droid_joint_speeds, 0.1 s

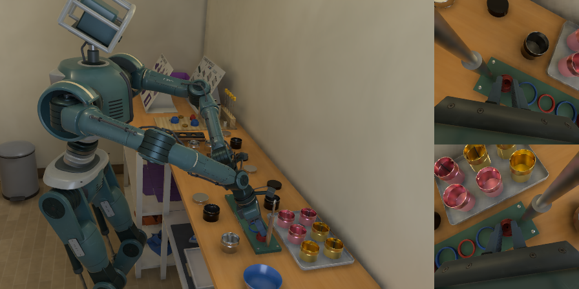R joints 88 19 -123 63 -102 36 -131, 663 -149 48, 51 7 -86, 17 -98 2, 20. L joints 88 -1 -123 65 71 -71 117, 571 48 47, 39 33 -86, 64 -77 0, 20. Torso joints 440. Base. Camera 609 -1237 830, -10 90 -41, 98 16 9

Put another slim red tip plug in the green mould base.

[0.00, 0.00, 0.00, 0.00, 0.00, 0.00, 0.00, 1.00, 0.00, 0.00, 0.00, 0.00, 0.00, 0.00, 0.00, 1.00, 0.000, 0.000, 0.000, 0.00]
